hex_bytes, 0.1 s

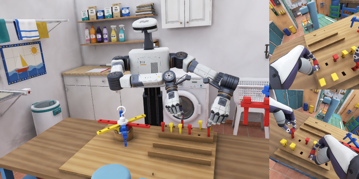R 210 465 1036, 32 94 -13, -37 0 -93, 6, tips 15 31 124, 16 59 125, 7 43 70, -10 40 62, -21 39 56. L 316 464 926, -32 94 13, 37 0 93, 6, tips 15 -30 124, 16 -59 126, 7 -43 70, -10 -41 62, -21 -40 56. Base. Camera 570, -2 28 96, 100 8 0

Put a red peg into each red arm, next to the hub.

7C7830705800800800FFF8008008008008008008018017EA8017FF7EB8008008008AE7EF731800800800FFF8008008008008008008017FF7EF800800800800800800800800800
